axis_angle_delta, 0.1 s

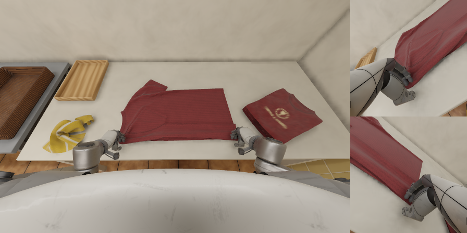R 338 -325 20, -3 0 -100, 100 1 -3, 23, tips 15 32 134, 25 71 136, 7 71 136, -11 71 131. L 321 292 20, -3 -1 -100, -100 1 3, 24, tips 15 -31 134, 25 -71 136, 7 -71 136, -11 -70 131. Base. Head 0 60. Camera 117 0 676, 50 0 -87, 0 -100 0

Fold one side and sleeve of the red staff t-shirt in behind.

right position: -0.4 -0.3 -0.3; rotation: -0.39 0.88 -0.26 0.6; gripper: 2.3; thumb: 0.0 0.0 0.0; index: 0.0 0.1 0.0; middle: -0.1 0.1 0.0; ring: 0.0 -0.1 0.0
left position: -0.5 0.4 -0.4; rotation: 0.51 0.83 0.21 0.6; gripper: 2.5; thumb: 0.0 0.1 0.0; index: -0.1 0.0 0.0; middle: -0.1 -0.1 0.1; ring: 0.0 0.0 0.0
base: 0.0 0.0 0.0
head: -0.1 0.0
